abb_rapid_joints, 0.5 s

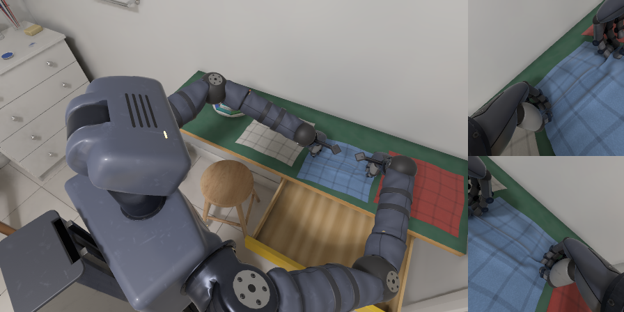R joints 60 29 -51 62 61 -59 -3, 711 -202 845, -1 6 -100, 91 42 1, 5, tips 16 40 122, 21 59 124, 4 62 124, -12 59 122, -27 61 110. L joints 90 8 -111 75 55 -63 94, 645 -17 845, 2 -6 -100, -99 -17 -1, 6, tips 16 -41 121, 21 -60 124, 4 -64 124, -13 -61 122, -28 -63 109. Torso joints 651. Base. Camera 40 -277 1643, 38 47 -80, 74 -67 -5
T_ROB_R: MoveAbsJ [59.8,29.0,-50.7,62.2,61.1,-59.0,-2.9], vmax, fine, tool0;
T_ROB_R: g_MoveTo 5.1;
T_ROB_R: Set_thumb [16.4,40.4,122.0];
T_ROB_R: Set_index [20.6,58.9,124.2];
T_ROB_R: Set_middle [4.2,62.2,124.4];
T_ROB_R: Set_ring [-12.4,59.3,121.5];
T_ROB_R: Set_little [-27.4,61.3,109.5];
T_ROB_L: MoveAbsJ [90.0,7.6,-111.3,74.8,55.2,-62.6,94.2], vmax, fine, tool0;
T_ROB_L: g_MoveTo 6.0;
T_ROB_L: Set_thumb [16.2,-41.2,121.4];
T_ROB_L: Set_index [20.7,-59.9,124.0];
T_ROB_L: Set_middle [4.1,-64.5,124.5];
T_ROB_L: Set_ring [-12.7,-60.9,121.7];
T_ROB_L: Set_little [-27.7,-63.0,109.4];
Set_torso [651.4];
Set_base [0.0,0.0,0.0];

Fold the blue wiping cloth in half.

T_ROB_R: MoveAbsJ [59.9,28.9,-50.7,62.1,61.1,-59.0,-2.9], vmax, fine, tool0;
T_ROB_R: g_MoveTo 9.4;
T_ROB_R: Set_thumb [15.5,35.4,123.8];
T_ROB_R: Set_index [20.5,59.5,125.2];
T_ROB_R: Set_middle [4.2,60.3,124.2];
T_ROB_R: Set_ring [-12.4,56.2,121.5];
T_ROB_R: Set_little [-27.4,58.7,109.5];
T_ROB_L: MoveAbsJ [90.0,7.6,-111.3,74.7,55.2,-62.6,94.2], vmax, fine, tool0;
T_ROB_L: g_MoveTo 19.5;
T_ROB_L: Set_thumb [15.2,-29.7,124.5];
T_ROB_L: Set_index [20.7,-63.9,125.0];
T_ROB_L: Set_middle [4.1,-64.9,124.7];
T_ROB_L: Set_ring [-12.6,-64.6,121.7];
T_ROB_L: Set_little [-27.6,-66.7,109.4];
Set_base [0.1,0.0,0.0];
